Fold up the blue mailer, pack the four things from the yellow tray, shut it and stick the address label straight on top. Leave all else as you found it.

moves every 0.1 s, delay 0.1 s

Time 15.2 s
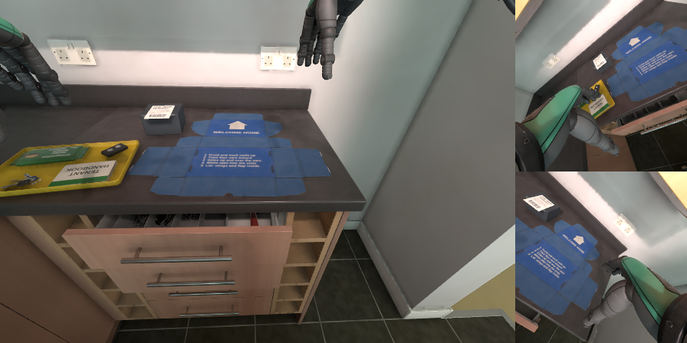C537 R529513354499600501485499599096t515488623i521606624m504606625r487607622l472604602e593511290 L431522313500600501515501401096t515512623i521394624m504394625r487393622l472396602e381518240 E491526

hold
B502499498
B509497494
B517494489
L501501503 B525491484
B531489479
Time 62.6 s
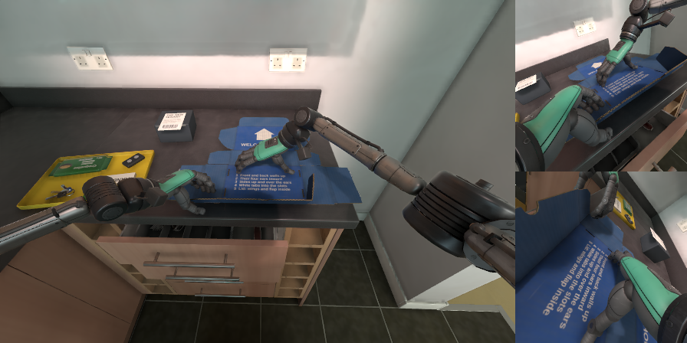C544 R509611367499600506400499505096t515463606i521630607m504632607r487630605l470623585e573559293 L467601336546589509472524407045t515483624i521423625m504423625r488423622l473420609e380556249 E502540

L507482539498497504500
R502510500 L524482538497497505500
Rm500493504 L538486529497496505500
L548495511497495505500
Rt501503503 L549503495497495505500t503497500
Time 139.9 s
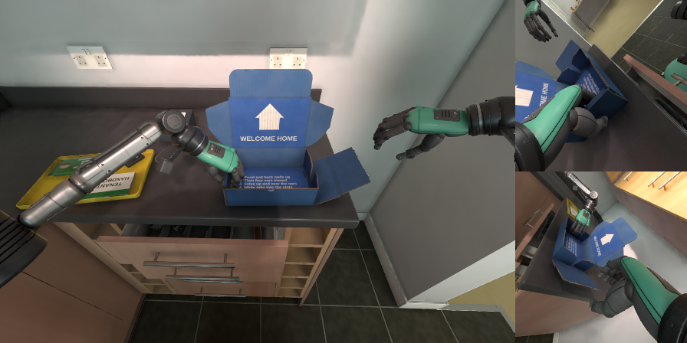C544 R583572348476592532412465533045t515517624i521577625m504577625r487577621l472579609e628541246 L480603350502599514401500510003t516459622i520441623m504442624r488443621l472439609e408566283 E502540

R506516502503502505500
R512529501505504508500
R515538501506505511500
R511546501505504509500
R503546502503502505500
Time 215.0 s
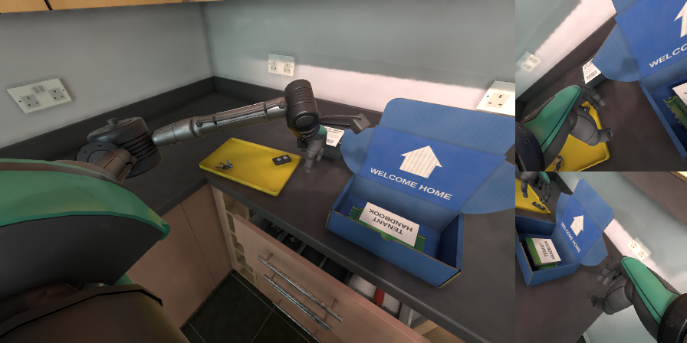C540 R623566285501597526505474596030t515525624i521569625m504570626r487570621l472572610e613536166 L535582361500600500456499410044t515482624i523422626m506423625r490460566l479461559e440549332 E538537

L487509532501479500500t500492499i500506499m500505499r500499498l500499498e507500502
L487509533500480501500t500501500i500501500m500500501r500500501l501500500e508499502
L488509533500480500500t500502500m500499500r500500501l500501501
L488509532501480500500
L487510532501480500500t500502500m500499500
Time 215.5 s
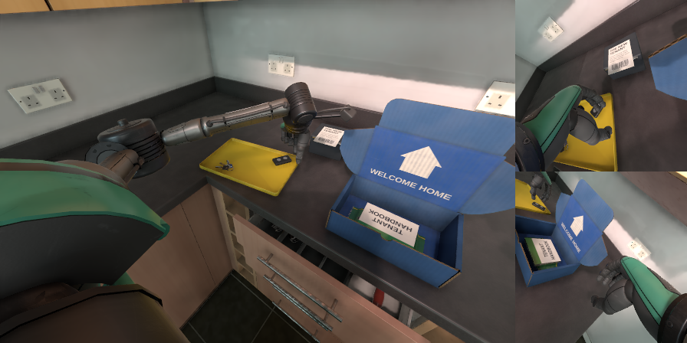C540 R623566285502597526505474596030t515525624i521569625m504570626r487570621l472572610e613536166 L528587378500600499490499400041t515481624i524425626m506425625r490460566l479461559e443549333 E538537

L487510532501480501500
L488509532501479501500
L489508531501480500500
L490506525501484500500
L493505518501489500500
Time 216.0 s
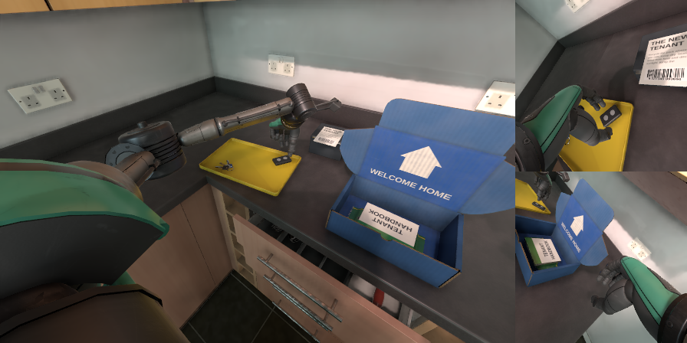C540 R623566285501597526505474596030t515525624i521569625m504570626r487570621l472572610e613536166 L522592394500600500526500403043t515482624i523425626m506424625r490460566l478461560e451551333 E538537

L496502509
L499500503500498500500
hold
L500500499
hold
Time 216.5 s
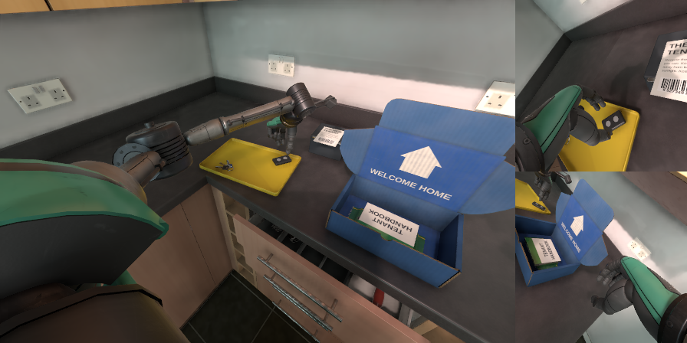C540 R623566285501597526505474596030t515525624i521569625m504570626r487570621l472572610e613536166 L521593398500600500532500405043t515482624i523425626m506424625r490460566l478461560e454552334 E538537

L499504500
L500510500
L499517500500499500500
L499522500500498500500
L499523501e501505499
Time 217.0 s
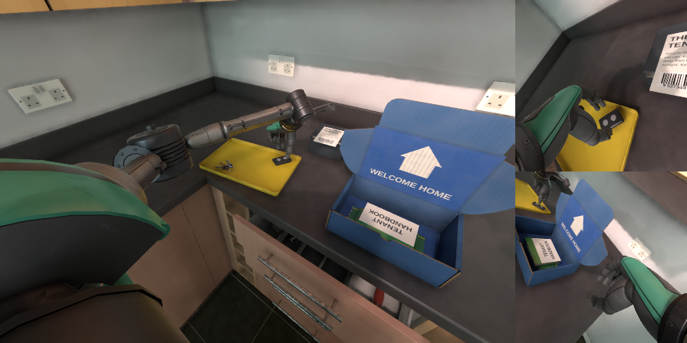C540 R623566285501597526505474596030t515525624i521569625m504570626r487570621l472572610e613536166 L521597398500600500533500406043t515482624i523425626m506424625r490460566l478461560e454553333 E538537

L500518500
L500511500
L500508500
L500505500
hold
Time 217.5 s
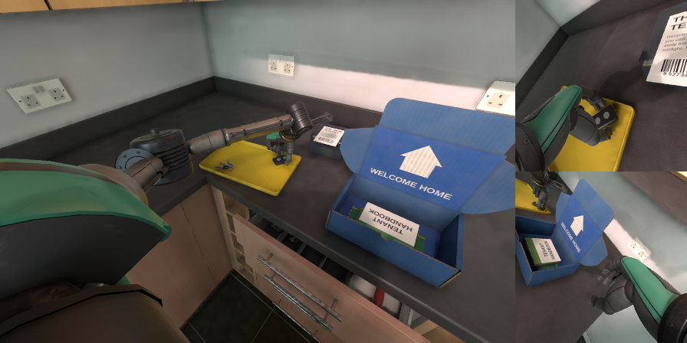C540 R623566285501597526505474596030t515525624i521569625m504570626r487570621l472572610e613536166 L520605398500600500534500406043t515482624i523425626m506424625r490460566l478461560e454555333 E538537

hold
L500500500t500497500i500503500m500503500
Lt500495500i500505500m500505500
Li500506500m500505500
Lt500496500i500506500m500505500
Lt500501500i500501500m500502500
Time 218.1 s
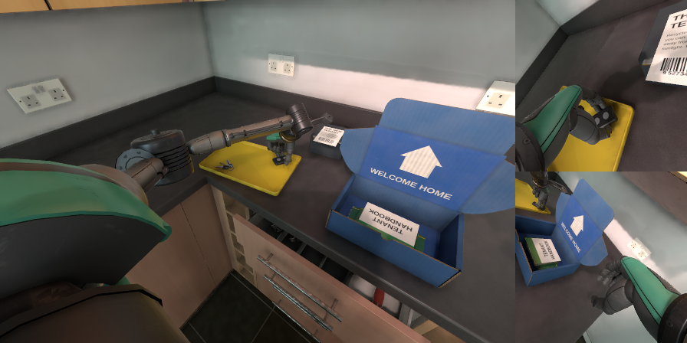C540 R623566285501597526505474596030t515525624i521569625m504570626r487570621l472572610e613536166 L520605398500600500534500406035t515479624i524429626m506429625r490460566l478461560e454555333 E538537

Lt500496499i500502499m500501499l501500499
Lt501491499i500504499m500503499r500500497l501499498
Lt501487498i499505499m500504499l501500497
Lm500505499r500500497l501500497
Li499507498m499506498r500500497
Lt501489498r500500497l501500498
Lr500500497l500500498
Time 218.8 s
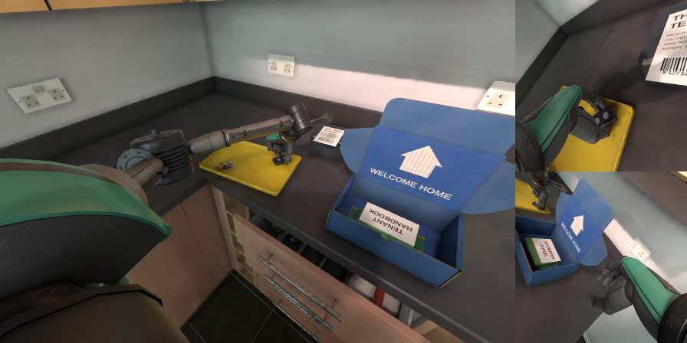C540 R623566285501597526505474596030t515525624i521569625m504570626r487570621l472572610e613536166 L521605398500600500534500406033t515478624i523430625m506430625r490460562l479461556e454555333 E538537

hold
Lr500499497l500500498
L500498499
L500493500
L500487500r499499498l500499499
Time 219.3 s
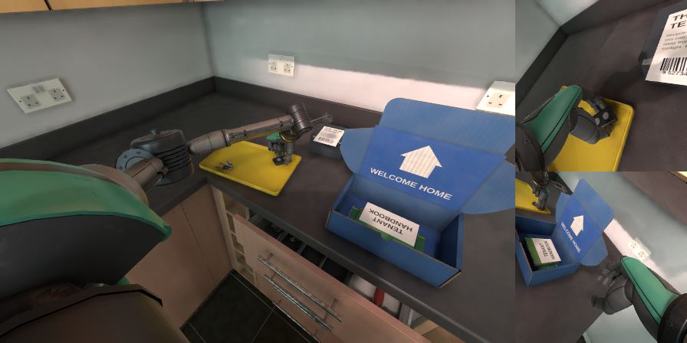C540 R623566285501597526505474596030t515525624i521569625m504570626r487570621l472572610e613536166 L521605398500600500534500406032t515478624i523431625m506430625r491459558l479461553e454555333 E538537

L500478500
L500472500
L500473500t501488498r500498499l500499499
L499480500
L500489500
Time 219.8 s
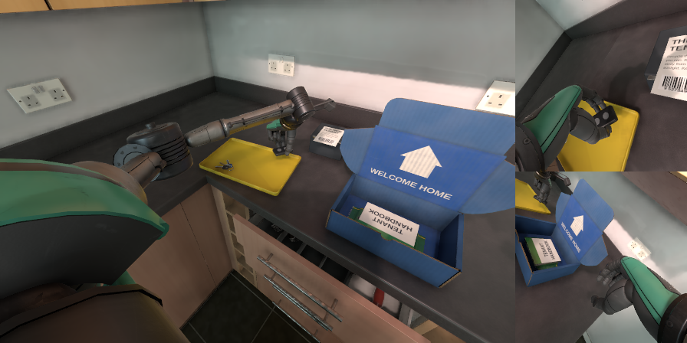C540 R623566285501597526505474596030t515525624i521569625m504570626r487570621l472572610e613536166 L521594398500600500534500406033t515478624i523431625m506430625r490458556l478459551e454552333 E538537

L500496500
hold
hold
L502496493500503500500
L505491484500507500500
L509485472500513500500
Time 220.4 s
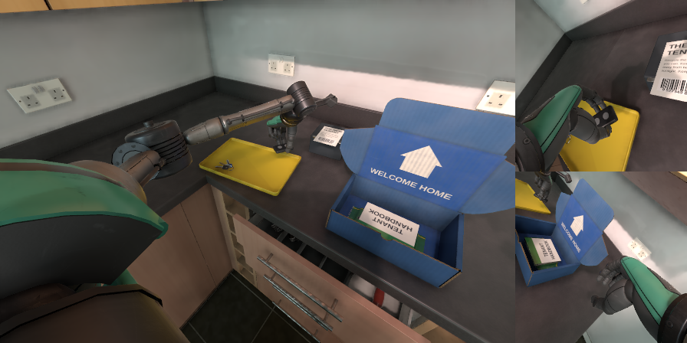C540 R623566285501597526505474596030t515525624i521569625m504570626r487570621l472572610e613536166 L521591396500600500532500405033t515478624i523431625m506430625r490457556l478459551e454551334 E538537

L513481463500517500500e485492500
L515480458500519500500
L516482456499520500500
L518487455499520500500
L519490455499520500500
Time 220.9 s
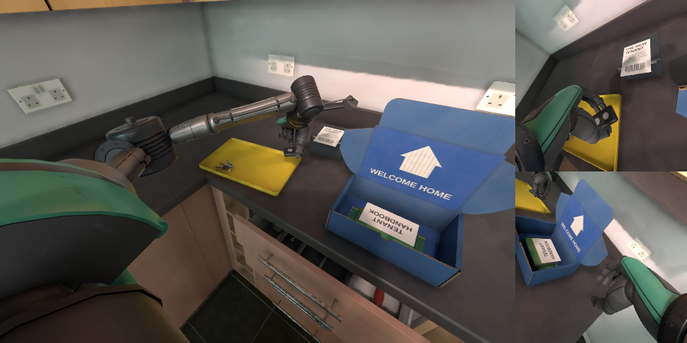C540 R623566285501597526505474596030t515525624i521569625m504570626r487570621l472572610e613536166 L528583377500600501501501400032t515478624i523431625m506430625r490457556l478459551e447549333 E538537

L519493454499520500500
L520494454499520500500t500488497i500506499m500505499l500499500
L522495454499520500500
L526495455499519500500e512500502
L534497458499516500500e525501503
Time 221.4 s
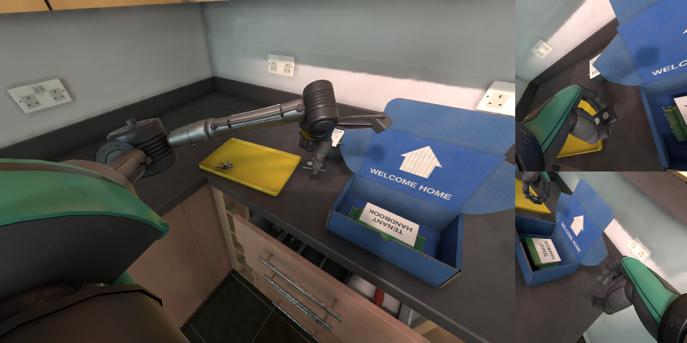C540 R623566285501597526505474596030t515525624i521569625m504570626r487570621l472572610e613536166 L539580354499600500467500406032t514478624i524430625m506430625r490457556l478458551e447550333 E538537

L542499462500512499500e537503503
L547500465500510499500
L548501467500508500500
L548500468500508500500
L547501468500508500500
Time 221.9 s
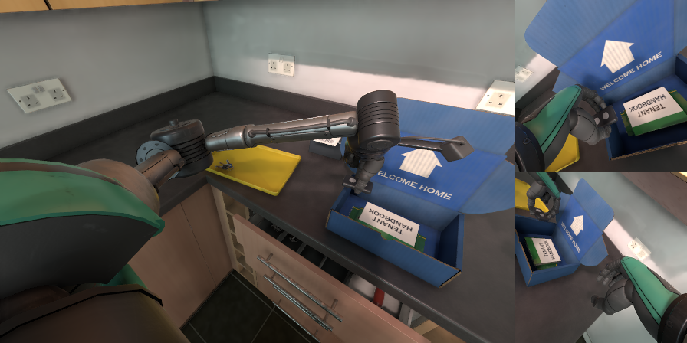C540 R623566285501597526505474596030t515525624i521569625m504570626r487570621l472572610e613536166 L560579335499600500449500414032t514478624i524430625m506430625r490457556l478458551e465551334 E538537

L546502468500508499500e544499490
L544507469500508499500
L533520478500506499500
L519534487500504500500
L507540495
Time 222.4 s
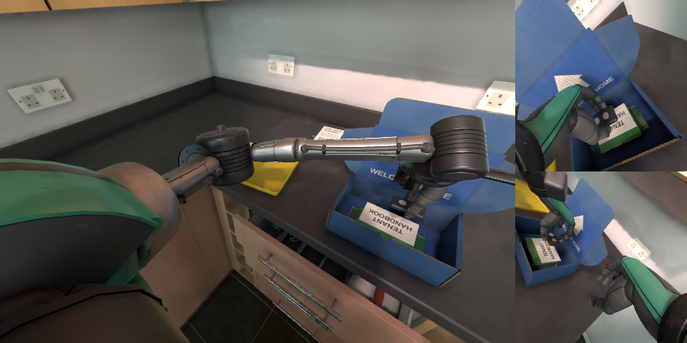C540 R623566285501597526505474596030t515525624i521569625m504570626r487570621l472572610e613536166 L581585321499600500439500421032t514477624i524430625m506430625r490457556l478458551e486553328 E538537

L501536499
L499526500
L499516500t502488498i499507499m500506498
L499509500
L499507500e498500501
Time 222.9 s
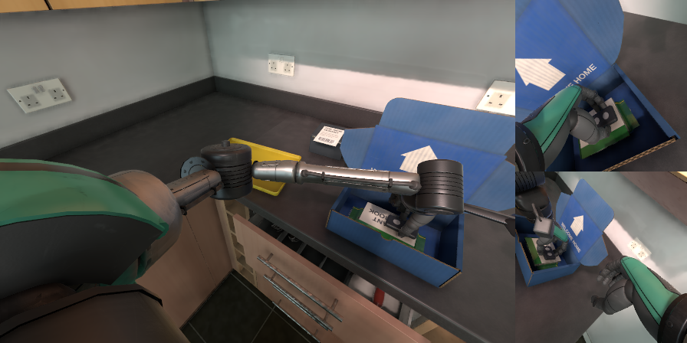C540 R623566285501597526505474596030t515525624i521569625m504570626r487570621l472572610e613536166 L582599320499600500438500422032t515478624i524431626m506430625r490457556l478458551e486559326 E538537

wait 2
Lt501491498i499505499m500504499
Lt500497500i500502500m500501500
Lt500501500i500499500m500499500
Lt500501500i500498500
Lt500501500i500498500m500498500
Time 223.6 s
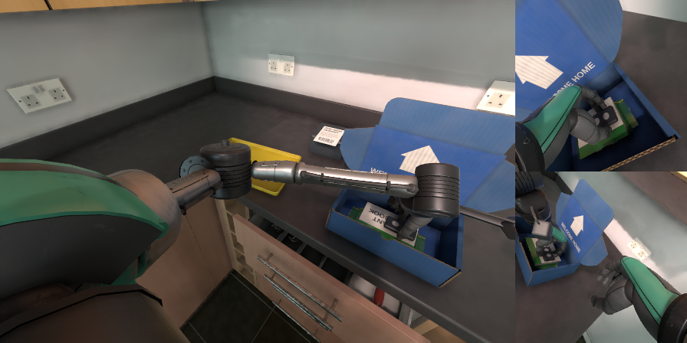C540 R623566285501597526505474596030t515525624i521569625m504570626r487570621l472572610e613536166 L582600320500600500438500421035t515480624i524430626m506429625r490457556l478458551e485559326 E538537

Lt500502500i500497500m500497500
L500501500t500505500i500493500m500494500r500501501l500501501
Li500492500m500494500r500501502l500500503
Lt501505500i500493500m500495500r500502506l500501504
Li500495500r500501504l501503504
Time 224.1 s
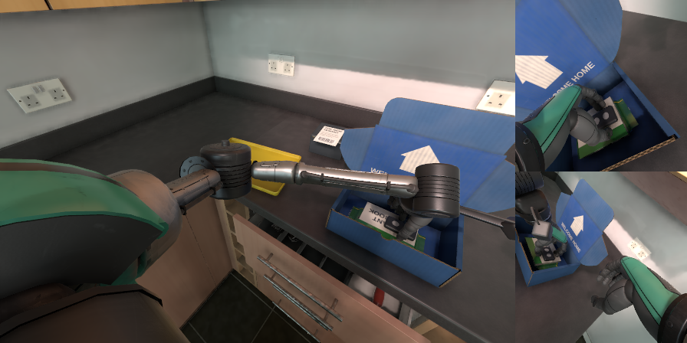C540 R623566285501597526505474596030t515525624i521569625m504570626r487570621l472572610e613536166 L582600320499600500438500421045t515484624i524423625m506423625r490458558l478459553e485559326 E538537

Lm500498501r500501507l501502504
Li500499500l501501504
Lt500498500m500499500
Lt500493500i500503500m500502500
L500500500t500488498i500506499m500504499r500500497l501499498
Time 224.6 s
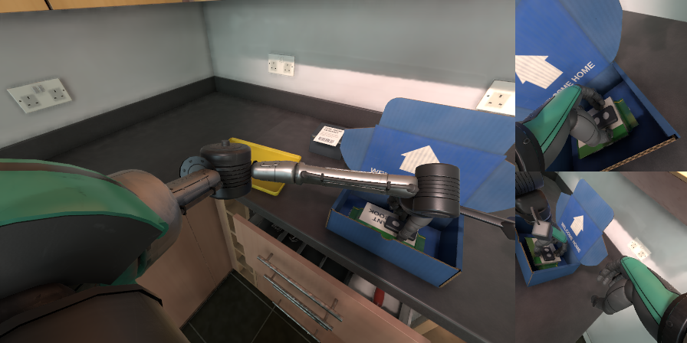C540 R623566285501597526505474596030t515525624i521569625m504570626r487570621l472572610e613536166 L582600320499600500438500421049t515485624i524420625m506422625r490459566l479461559e485559326 E538537

L500492500t501488498i499507499m500505499
L500482500i499506500r500500497l501500497
L500466500t500500501i500501500m500502500r500500497l500500498
L500456500t499505501i501499500m500499501l500500498
L500457500r500499499l500499500
